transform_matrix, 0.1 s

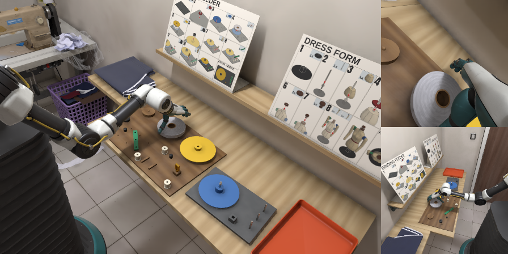R 590 -287 47, 0 0 -100, 100 2 0, 96, tips 15 -33 110, 21 126 111, 4 126 112, -12 127 108, -30 122 87. Base. Camera -214 -892 919, 64 40 -66, 58 -81 8
matrix: -0.022 1.000 -0.004 0.590 1.000 0.022 0.002 -0.287 0.002 -0.004 -1.000 0.047; gripper: 0.096; thumb: 0.015 -0.033 0.110; index: 0.021 0.126 0.111; middle: 0.004 0.126 0.112; ring: -0.012 0.127 0.108; little: -0.030 0.122 0.087
base: 0.000 0.000 0.000

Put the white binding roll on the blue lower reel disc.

matrix: -0.030 1.000 -0.004 0.589 1.000 0.030 -0.005 -0.286 -0.005 -0.004 -1.000 0.039; thumb: 0.015 -0.031 0.111; index: 0.021 0.123 0.113; middle: 0.004 0.123 0.114; ring: -0.012 0.124 0.111; little: -0.029 0.119 0.090
